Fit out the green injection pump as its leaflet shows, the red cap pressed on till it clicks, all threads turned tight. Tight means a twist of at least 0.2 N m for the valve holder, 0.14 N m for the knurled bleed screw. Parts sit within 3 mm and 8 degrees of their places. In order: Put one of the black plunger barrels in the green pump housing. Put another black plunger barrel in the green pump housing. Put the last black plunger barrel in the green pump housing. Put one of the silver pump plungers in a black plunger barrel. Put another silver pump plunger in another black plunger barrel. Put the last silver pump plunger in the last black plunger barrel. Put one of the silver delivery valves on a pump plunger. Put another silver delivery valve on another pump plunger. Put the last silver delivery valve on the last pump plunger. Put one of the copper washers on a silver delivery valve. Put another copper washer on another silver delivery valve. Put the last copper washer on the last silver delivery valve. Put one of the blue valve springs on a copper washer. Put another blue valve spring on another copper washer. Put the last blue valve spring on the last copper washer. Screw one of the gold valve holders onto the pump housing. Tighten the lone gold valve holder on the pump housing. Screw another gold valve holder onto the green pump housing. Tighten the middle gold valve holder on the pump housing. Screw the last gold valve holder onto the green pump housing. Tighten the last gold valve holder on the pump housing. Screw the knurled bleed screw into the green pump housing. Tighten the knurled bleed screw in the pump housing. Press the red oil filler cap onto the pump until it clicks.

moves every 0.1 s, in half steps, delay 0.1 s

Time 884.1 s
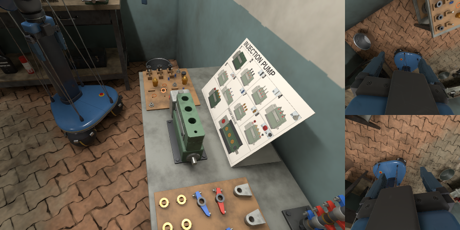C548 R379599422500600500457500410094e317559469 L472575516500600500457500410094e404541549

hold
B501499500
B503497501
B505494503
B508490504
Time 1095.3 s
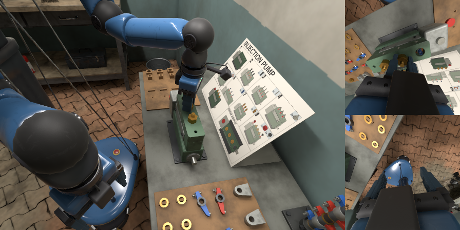C548 R466604281500600500445500417094e402568323 L516605355500600500536500593027e451555401

hold
L500500500500500500510
hold
hold
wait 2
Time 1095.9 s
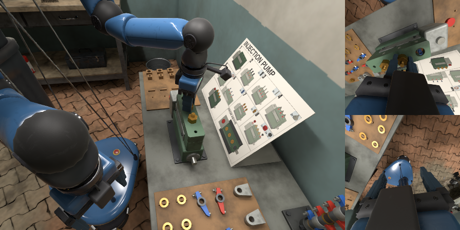C548 R466604281500600500445500417094e402568323 L516605355500600500537500593037e451555401

hold
L500498500500480500500
L499498502500446500500
L499500502500418500500
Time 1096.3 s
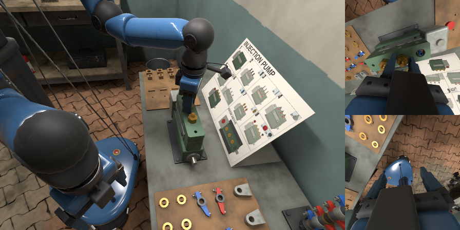C548 R466604281500600500445500417094e402568323 L516605355500600500518500598037e451555401

L500500500500402500500
L500500500500394500500
L500500500500390500500
L500500500500390500500
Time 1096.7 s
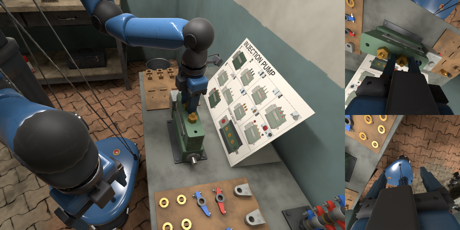C548 R466604281500600500445500417094e402568323 L516605355500600500435500576037e451555401

L500498500500390500500
L500498500500390500500
L500500500500390500500
L500500500500390500500
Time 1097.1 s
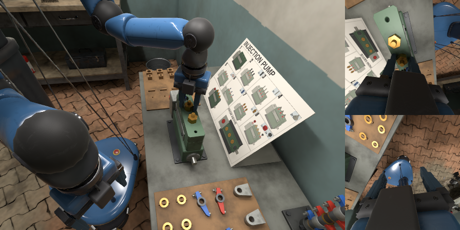C548 R466604281500600500445500417094e402568323 L516605355500600500401500513037e451555401

L500500500500390500500
L500500500500390500500
L498500499500390500500
L498498499500390500500
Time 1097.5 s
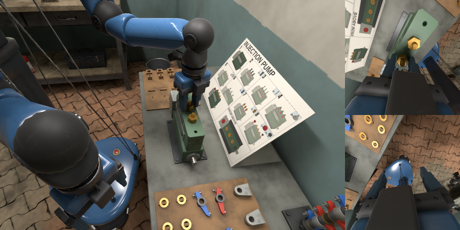C548 R466604281500600500445500417094e402568323 L516605355500600500424500435037e451555401

L499498502500390500500
L500500500500390500500
L500500500500390500500
L500500500500390500500
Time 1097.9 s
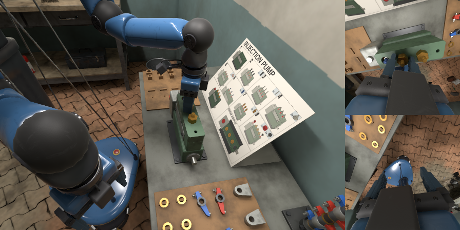C548 R466604281500600500445500417094e402568323 L516605355500600500508500400037e451555401

L500498500500390500500
L500498500498390499500
L500500500498390499500
L499500502500390500500
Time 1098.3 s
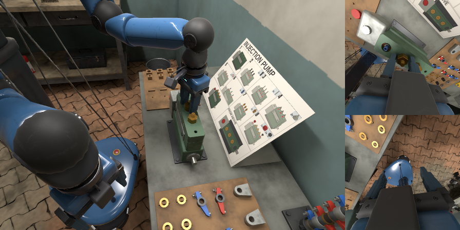C548 R466604281500600500445500417094e402568323 L516605355500600500573500431037e451555401

L500500500500390500500
L500500500500396500500
L500500500500408500500
L500498500500434500500
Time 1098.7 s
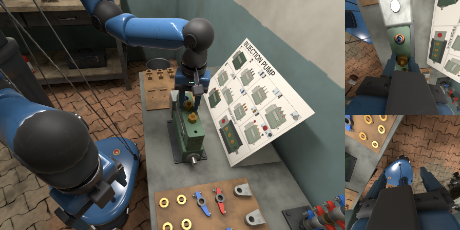C548 R466604281500600500445500417094e402568323 L516605355500600500600500502037e451555401

L500498500500470500500
hold
L498500499500500500500
L498500499500500500482
hold
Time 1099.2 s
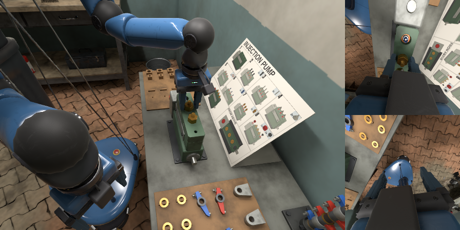C548 R466604281500600500445500417094e402568323 L516605355500600500599500516037e451555401

hold
hold
hold
hold
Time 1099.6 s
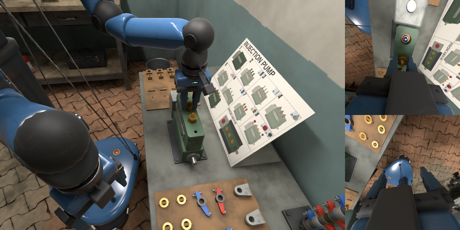C548 R466604281500600500445500417094e402568323 L516605355500600500599500515027e451555401

L499500502500518500500
L499500502500552500500
L499500502500582500500
L499500502500600500500
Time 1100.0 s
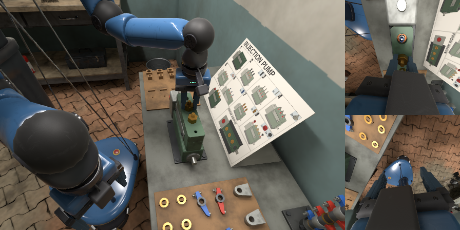C548 R466605280500600500445500417094e402568323 L516605355500600500596500470027e451555401

L497500501500608500500
L497500501500610500500
L497500501500610500500
L497500501500610500500
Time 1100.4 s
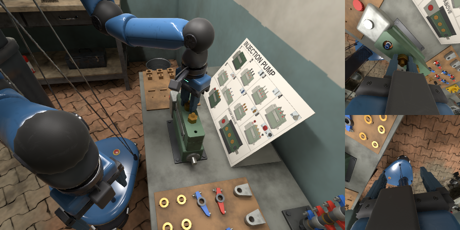C548 R466605281500600500445500417094e402568323 L516605355500600500551500414027e451555401

L497500501500610500500
L497500501500610500500
L497500501500610500500
L497500501500610500500
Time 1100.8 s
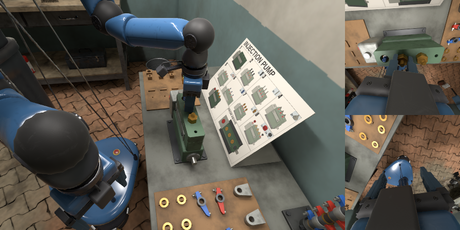C548 R466605281500600500445500417094e402568323 L516605355500600500471500404027e451555401

L497500501500610500500
L497500501500610500500
L497500501500610500500
L499500502500610500500
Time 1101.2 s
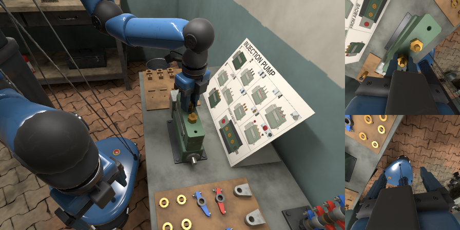C548 R466605281500600500445500417094e402568323 L516605355500600500409500458027e451555401

L499500502500610500500
L499500502500610500500
L499500502500610500500
L499500502500610500500
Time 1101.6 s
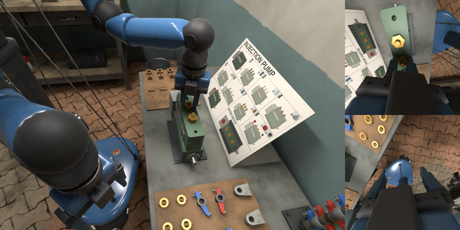C548 R466604281500600500445500417094e402568323 L516605355500600500408500539027e451555401

L499500502500610500500
L499500502500610500500
L499500502500610500500
L499500502500610500500
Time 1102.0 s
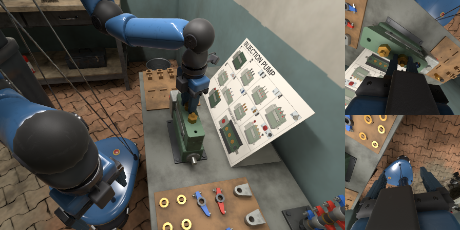C548 R466604281500600500445500417094e402568323 L516605355500600500467500594027e451555401

L499500502500604500500
L499500502500594500500
L499500502500566500500
L499500502500530500500
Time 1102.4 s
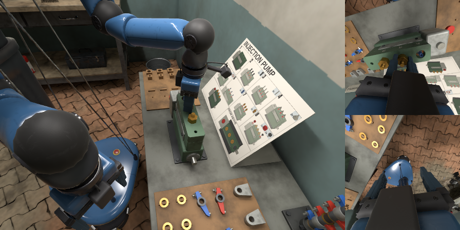C548 R466604281500600500445500417094e402568323 L516605355500600500533500594027e451555401

hold
hold
L499500502500500500510
hold
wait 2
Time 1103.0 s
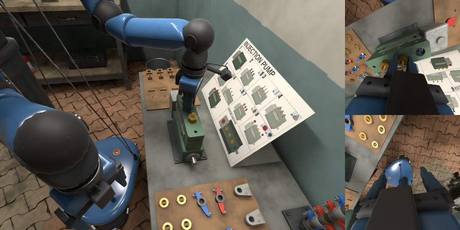C548 R466605281500600500445500417094e402568323 L516605355500600500537500593036e451555401

hold
hold
L501498498500494500500
L501498498500464500500
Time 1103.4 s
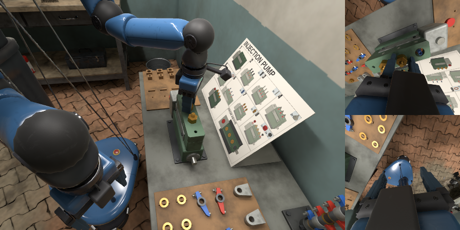C548 R466604281500600500445500417094e402568323 L516605355500600500536500593037e451555401

L500500500500432500500
L500500500500408500500
L500500500500396500500
L500498500500392500500
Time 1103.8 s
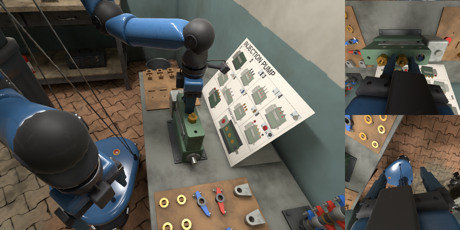C548 R466604281500600500445500417094e402568323 L516605355500600500481500598037e451555401

L498498499500390500500
L498500499500390500500
L500500500500390500500
L499500502500390500500
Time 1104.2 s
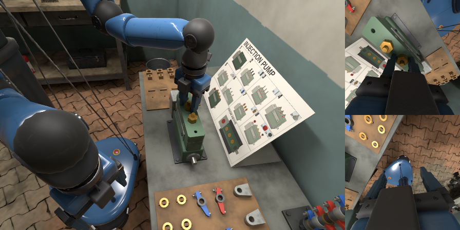C548 R466604281500600500445500417094e402568323 L516605355500600500415500552037e451555401

L499500502500390500500
L500500500500390500500
L500500500500390500500
L500500500500390500500
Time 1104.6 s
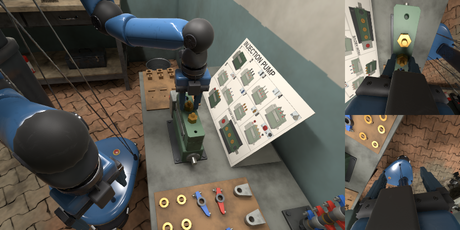C548 R466604281500600500445500417094e402568323 L516605355500600500408500462037e451555401

L500498500500390500500
L500498500500390500500
L500500500500390500500
L500500500500390500500
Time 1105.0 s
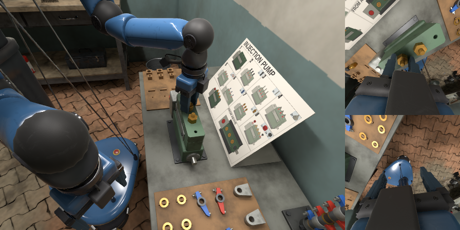C548 R466604281500600500445500417094e402568323 L516605355500600500457500410037e451555401

L500500500500390500500
L498500499500390500500
L498498499500390500500
L500498500498390499500
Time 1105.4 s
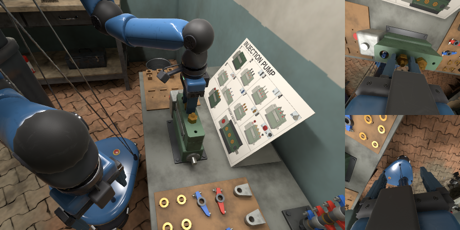C548 R466604281500600500445500417094e402568323 L516605355500600501548500412037e451555401

L500500500498390499500
L499500502500390500500
L499500502500392500500
L500500500500402500500
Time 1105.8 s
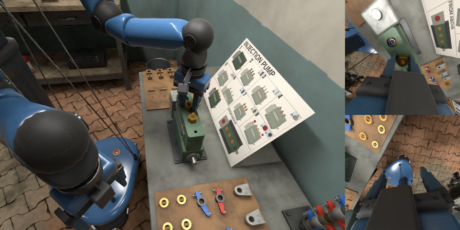C548 R466604281500600500445500417094e402568323 L516605355500600500597500476037e451555401

L500500500500418500500
L500498500500452500500
L500498500500484500500
hold
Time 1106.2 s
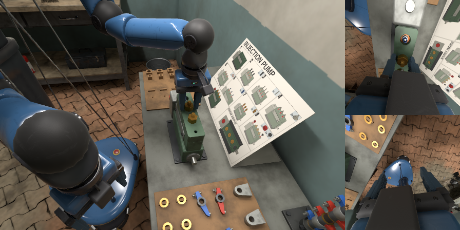C548 R466604281500600500445500417094e402568323 L516605355500600500599500515037e451555401

L500500500500500500482
hold
hold
hold
hold
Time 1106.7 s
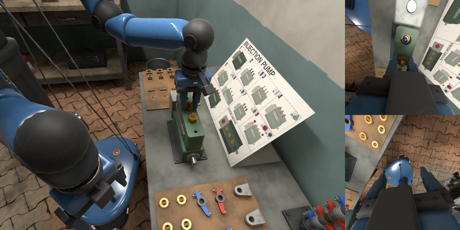C548 R466604281500600500445500417094e402568323 L516605355500600500599500516027e451555401

hold
L500500500500504500500
L500500500500528500500
L500500500500556500500
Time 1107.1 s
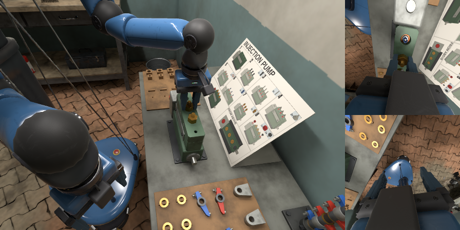C548 R466604281500600500445500417094e402568323 L516605355500600500600500507027e451555401

L498500499500582500500
L498500499500600500500
L498500499500608500500
L498500499500610500500
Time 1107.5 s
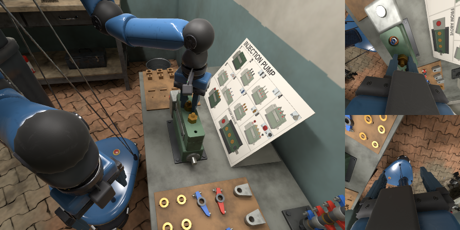C548 R466604281500600500445500417094e402568323 L516605355500600500573500432027e451555401

L497500501500610500500
L497500501500610500500
L497500501500610500500
L497500501500610500500
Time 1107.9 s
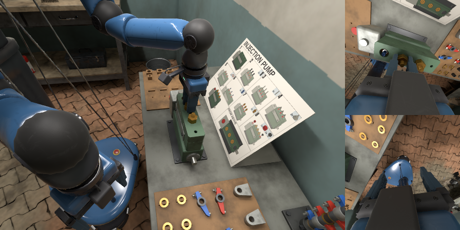C548 R466605280500600500445500417094e402568323 L516605355500600500499500400027e451555401

L497500501500610500500
L497500501500610500500
L497500501500610500500
L497500501502610501500
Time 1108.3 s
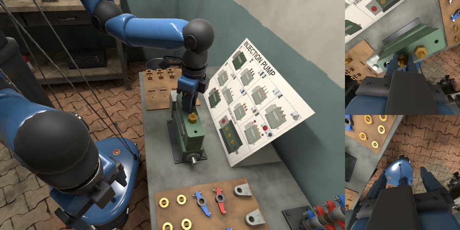C548 R466605281500600500445500417094e402568323 L516605355500600500432500427027e451555401

L497500503502610501500
L497500503500610500500
L499500504500610500500
L499500504500610500500
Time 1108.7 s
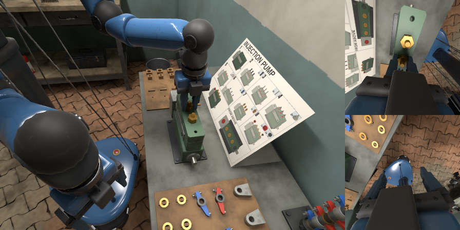C548 R466605280500600500445500417094e402568323 L516605355500600500400500501027e451555401

L499500504500610500500
L499500504500610500500
L499500502500610500500
L499500502501606498500
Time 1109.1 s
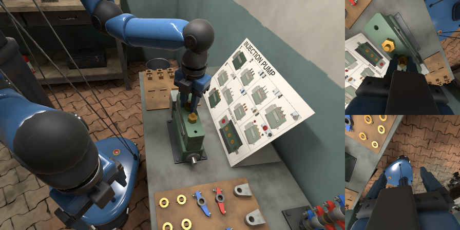C548 R466605280500600500445500417094e402568323 L516605355500600500434500575027e451555401

L499500502501592498500
L499500502500574500500
L499500502500562500500
L499500502500558500500
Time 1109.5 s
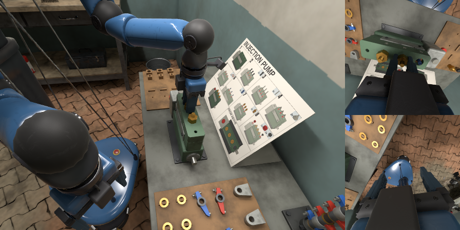C548 R466604281500600500445500417094e402568323 L516605355500600500492500600027e451555401

L499500502500556500500
L499500502500552500500
L499500502500534500500
L499500502500514500500
